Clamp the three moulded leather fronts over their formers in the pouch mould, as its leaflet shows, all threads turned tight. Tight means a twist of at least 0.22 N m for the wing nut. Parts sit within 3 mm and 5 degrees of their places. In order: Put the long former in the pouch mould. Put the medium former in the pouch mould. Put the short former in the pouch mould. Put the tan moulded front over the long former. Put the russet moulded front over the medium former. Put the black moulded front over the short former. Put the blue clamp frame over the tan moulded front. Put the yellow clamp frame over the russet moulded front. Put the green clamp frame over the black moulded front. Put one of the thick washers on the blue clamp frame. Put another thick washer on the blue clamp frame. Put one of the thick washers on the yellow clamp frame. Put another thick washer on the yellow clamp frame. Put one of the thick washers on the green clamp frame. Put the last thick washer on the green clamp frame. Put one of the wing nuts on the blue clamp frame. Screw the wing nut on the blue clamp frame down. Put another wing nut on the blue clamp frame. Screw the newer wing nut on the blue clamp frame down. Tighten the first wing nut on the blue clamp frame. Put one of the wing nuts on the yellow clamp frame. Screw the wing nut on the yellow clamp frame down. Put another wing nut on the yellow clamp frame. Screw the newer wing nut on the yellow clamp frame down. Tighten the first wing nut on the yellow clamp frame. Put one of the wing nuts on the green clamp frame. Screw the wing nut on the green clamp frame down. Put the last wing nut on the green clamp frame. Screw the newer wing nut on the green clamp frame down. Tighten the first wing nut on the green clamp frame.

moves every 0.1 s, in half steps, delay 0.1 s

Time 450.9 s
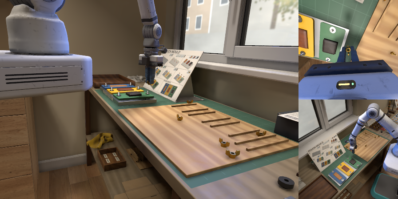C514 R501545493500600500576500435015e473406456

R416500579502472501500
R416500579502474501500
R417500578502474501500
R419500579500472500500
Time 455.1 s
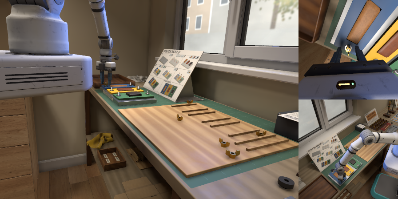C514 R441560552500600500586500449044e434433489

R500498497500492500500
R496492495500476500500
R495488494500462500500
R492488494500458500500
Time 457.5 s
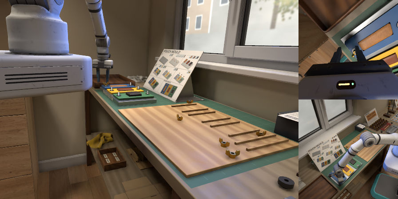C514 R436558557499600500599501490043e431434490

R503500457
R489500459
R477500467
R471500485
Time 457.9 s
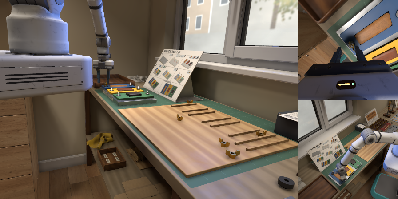C514 R437558549499600500599501490044e431429488

R469500501
R471500518
R477500530
R491500538
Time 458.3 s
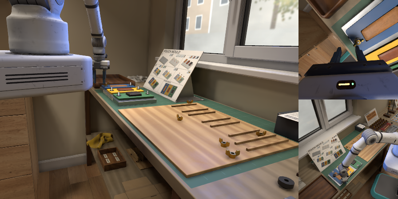C514 R431558548500600500599500490044e428429488

R504500541
R516500538
R526500525
R531500506
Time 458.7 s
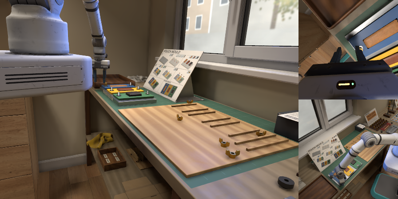C514 R431558556500600500599500490043e428434490

R532498492
R527500478
R519500466
R503500460
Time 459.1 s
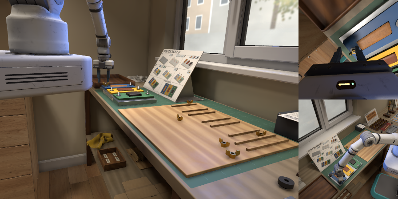C514 R436558556499600500599501490043e431433490

R490500457
R477500467
R471500482
R470500500
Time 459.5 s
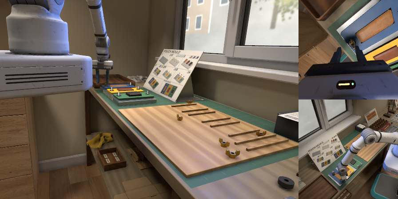C514 R436558548500600500599500490044e431429488

R469500514
R477500530
R488500539
R504500541
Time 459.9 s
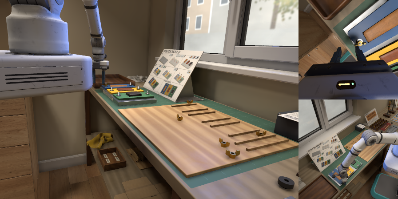C514 R430558550500600500599500490044e427430488

R516498538
R526500525
R531500509
R531500493
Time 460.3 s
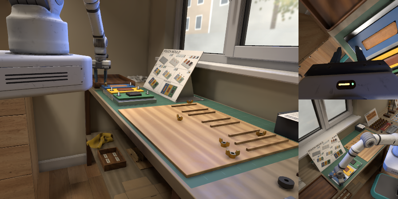C514 R432558557500600500599500490043e429435490

R529500479
R517500465
R505500458
R490500457
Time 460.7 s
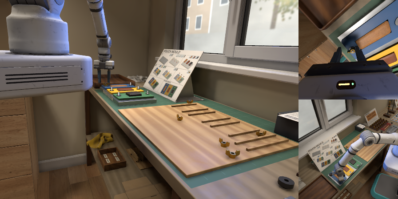C514 R437558555499600500599501490043e432432489

R480500464
R472500481
R468500498
R471500515
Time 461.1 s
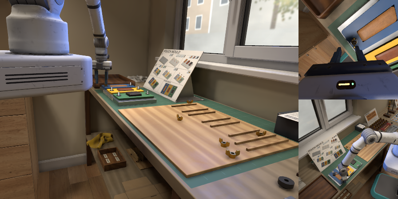C514 R435559547500600500599500490044e430428488

R476500527
R489500537
R501500541
R513498538
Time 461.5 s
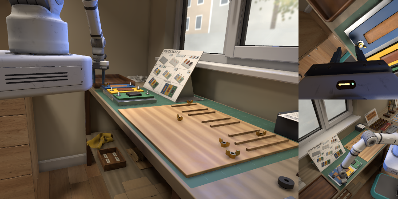C514 R430559551500600499599500490044e427431489

R524500528
R531500509
R534500496
R529500479
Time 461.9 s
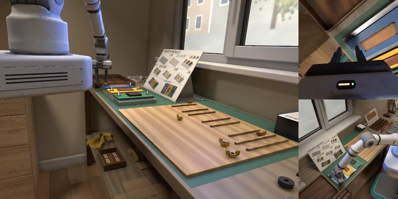C514 R434559557499600500599501490043e430435491

R520500467
R505500461
R495500458
R492500471
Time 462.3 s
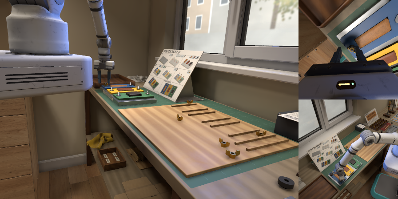C514 R438559552499600500599501490044e432431489

hold
hold
hold
R507476491500498500482
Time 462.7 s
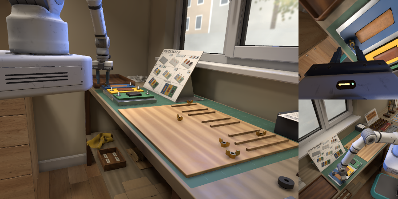C514 R437559548500600500599500490044e431429488

R517454478
R540458452500494500500
R559482427500490500500
R570498415500490500500
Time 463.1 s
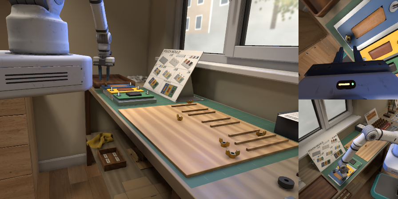C514 R439553545500600500600500491030e434422484

R572500414500490500500
R572500414498488499500
R572500414498488499500
R572500414497488500500
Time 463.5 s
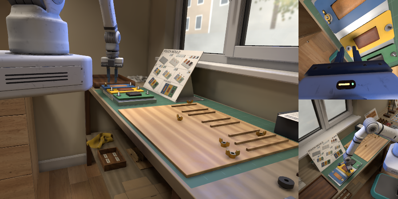C514 R455552525500600500600500500026e444414478

R573500412499490502500
R572500414500490500500
R572500414498490499500
R572498414498488499500
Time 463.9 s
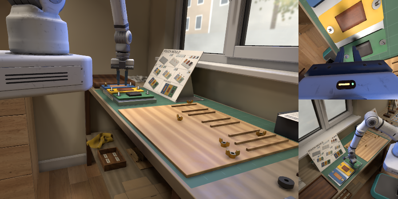C514 R471552507499600500600501508026e455409470

R572500414498488499500
R572500414500488500500
R573500415501490498500
R573500412498490499500
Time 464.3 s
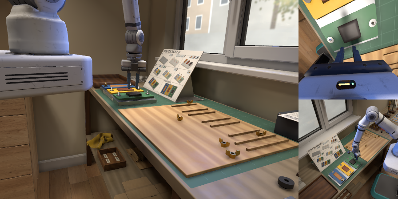C514 R485552489499600500599501517026e467407461

R572500414498490499500
R572500414498488499500
R572500414498488499500
R573500412500488500500
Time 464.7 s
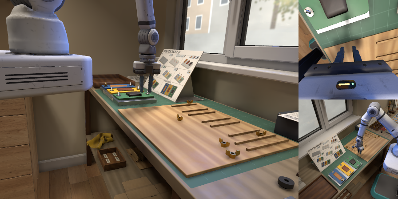C514 R500552471499600500597501524026e479405450

R573498412500490500500
R572498414498490499500
R572500414498490499500
R572504414498488499500
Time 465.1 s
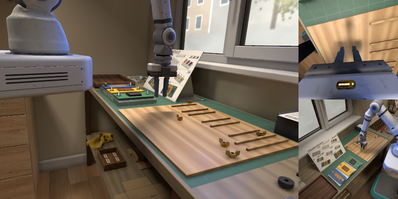C514 R515552452499600500595501532026e489405437

R569510417498490499500
R553522435498492499500
R536530457500494500500
R517522478
